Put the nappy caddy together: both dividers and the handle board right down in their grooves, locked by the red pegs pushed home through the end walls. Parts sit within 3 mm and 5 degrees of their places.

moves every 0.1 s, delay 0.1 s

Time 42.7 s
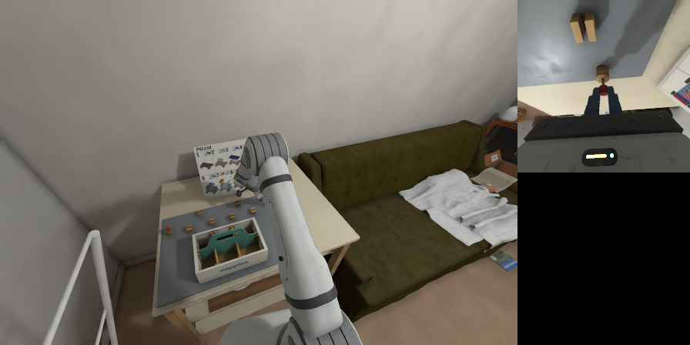C538 R513679420549586518466500594014e504563348

R502485481493500517500
R502500472490500526500
R503507468489500531500
R502508466488500532500
R501507466488500532500
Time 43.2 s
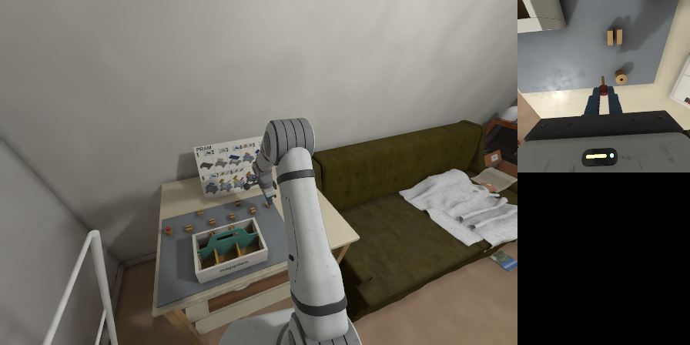C538 R514675407512599504466501594014e516551341

R501507467489500533500
R501506467489500533500
R502505466488500532500
R502503466488500532500
R503503467489500532500
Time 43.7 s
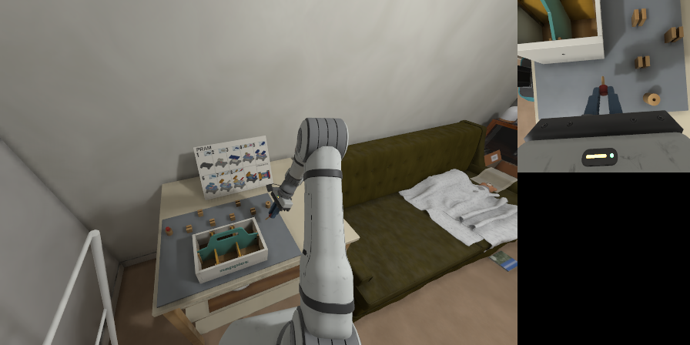C538 R515678389456588484466501594014e535551343

R503504466490500530500
R502506466490500527500
R500508469493500520500
R497509475495500513500
R494506484
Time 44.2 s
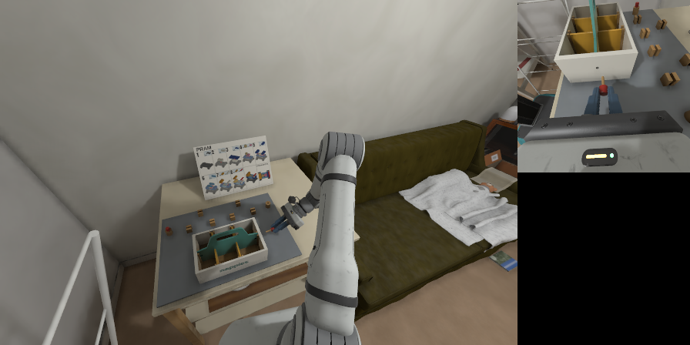C538 R515681372421555473467499594014e551563350

R493503492499499502500
hold
R498500499500500500500
R500500500
hold
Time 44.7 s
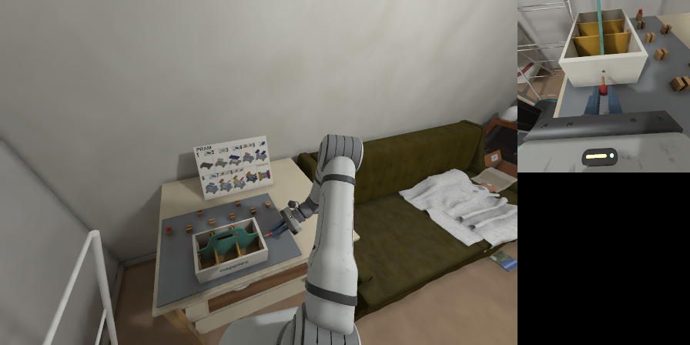C538 R513682369419552471467500594014e552566351

R500500500
R496500499499501499500
R492499499
R491499499
R492499499
R493499498
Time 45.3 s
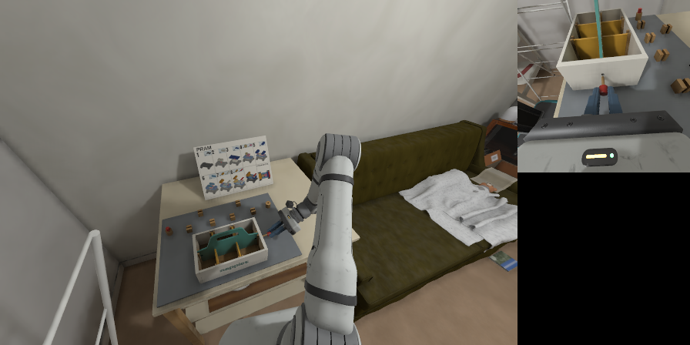C538 R510682369420552472467501595014e549565351

R493500497
R493500497
R492500497
hold
R496500498
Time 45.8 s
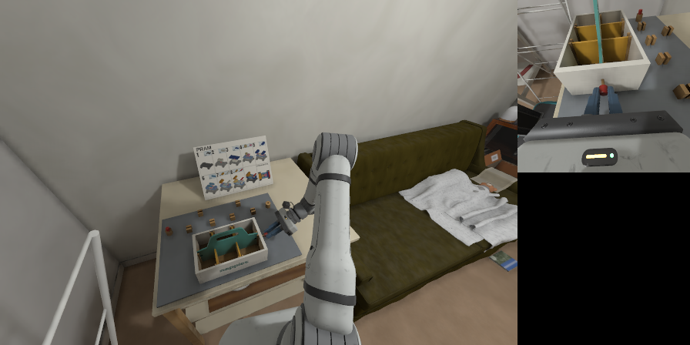C538 R507682368420552472467501595014e547564351

R498500499
hold
R498500499
R495500498
R492500497
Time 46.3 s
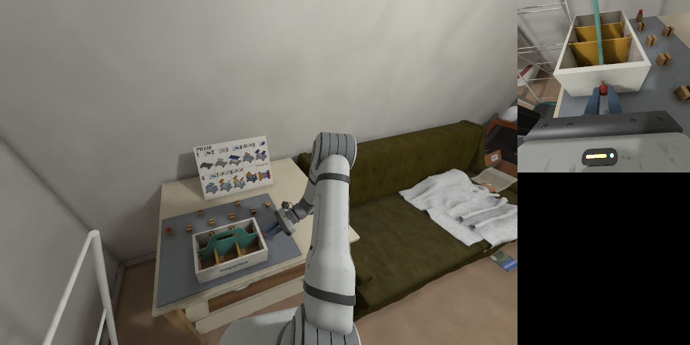C538 R506682367420552472468501595014e547564351

R490500496
R491500497
R494500498
hold
R497500499499500500500
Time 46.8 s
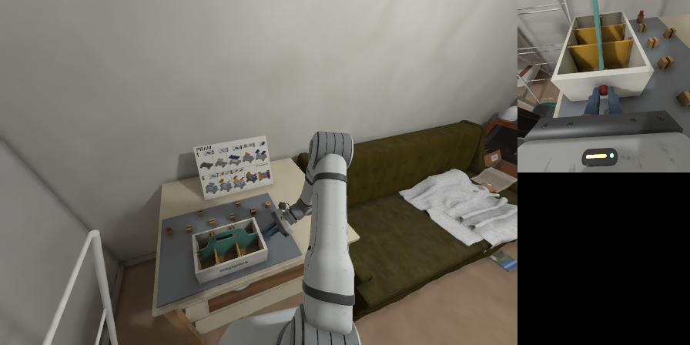C538 R503682366420553472467501595014e545563351

hold
hold
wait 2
R499501499500500500514
hold
hold
